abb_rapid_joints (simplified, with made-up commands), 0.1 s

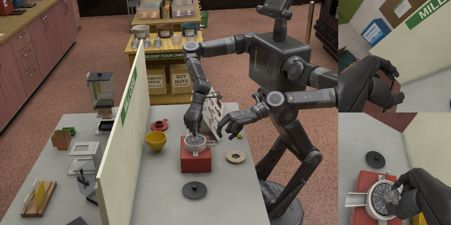R joints 86 19 -102 99 55 -51 54, 453 70 176, -1 1 -100, 75 66 0, 17, tips 15 26 125, 18 72 127, 6 44 74, -10 40 66, -22 39 59. L joints 27 100 -31 124 43 -27 59, 460 399 360, 50 -5 -87, -86 7 -50, 35, tips 16 -22 124, 23 -72 125, 7 -72 125, -10 -40 66, -22 -39 59. Torso joints 385. Base. Camera 975 1418 1133, -24 -83 -50, -95 31 -7
T_ROB_R: MoveAbsJ [85.5,18.5,-101.9,98.8,54.7,-50.7,53.7], v10, fine, tool0;
T_ROB_R: g_MoveTo 16.8;
T_ROB_R: Set_thumb [14.9,26.0,124.6];
T_ROB_R: Set_index [18.5,71.8,126.7];
T_ROB_R: Set_middle [6.3,43.7,74.2];
T_ROB_R: Set_ring [-9.9,40.4,65.9];
T_ROB_R: Set_little [-21.7,38.7,59.1];
T_ROB_L: MoveAbsJ [27.3,100.3,-30.7,123.8,43.0,-27.4,59.0], v10, fine, tool0;
T_ROB_L: g_MoveTo 35.2;
T_ROB_L: Set_thumb [15.6,-21.5,124.2];
T_ROB_L: Set_index [23.4,-71.6,125.0];
T_ROB_L: Set_middle [6.7,-71.9,125.1];
T_ROB_L: Set_ring [-10.2,-40.3,65.8];
T_ROB_L: Set_little [-21.6,-39.4,59.2];
Set_torso [384.8];
Set_base [0.0,0.0,0.0];

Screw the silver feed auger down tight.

T_ROB_R: MoveAbsJ [86.5,18.2,-102.5,95.9,56.0,-50.2,52.5], v200, fine, tool0;
T_ROB_R: g_MoveTo 14.9;
T_ROB_R: Set_thumb [14.6,25.8,124.6];
T_ROB_R: Set_index [15.1,67.8,125.8];
T_ROB_R: Set_middle [6.3,43.8,74.4];
T_ROB_R: Set_ring [-9.8,40.0,65.5];
T_ROB_R: Set_little [-21.4,38.8,59.1];
T_ROB_L: MoveAbsJ [27.3,100.4,-30.5,123.9,43.2,-27.6,59.0], v40, fine, tool0;
T_ROB_L: g_MoveTo 35.4;
T_ROB_L: Set_thumb [15.5,-21.8,124.2];
T_ROB_L: Set_middle [6.7,-71.8,125.2];
T_ROB_L: Set_ring [-10.3,-40.3,65.4];
T_ROB_L: Set_little [-20.9,-39.5,58.6];
Set_base [0.3,-0.3,-0.2];
